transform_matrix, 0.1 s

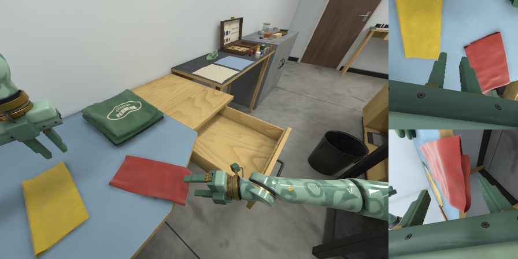R 402 -12 836, 26 88 -39, -11 -38 -92, 80. L 432 339 1012, 0 -1 -100, 60 -80 1, 22. Base. Head -3 43. Camera 182 -4 1299, 73 -4 -68, -5 -100 0
right matrix: 0.958 -0.111 0.264 0.402 -0.286 -0.378 0.880 -0.012 0.002 -0.919 -0.395 0.836; gripper: 0.080
left matrix: 0.802 0.597 0.002 0.432 0.597 -0.802 -0.006 0.339 -0.002 0.006 -1.000 1.012; gripper: 0.022
base: 0.000 0.000 0.000
head: -0.053 0.750

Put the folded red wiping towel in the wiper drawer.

right matrix: 0.958 -0.108 0.266 0.407 -0.287 -0.369 0.884 0.004 0.002 -0.923 -0.385 0.829
head: -0.056 0.750
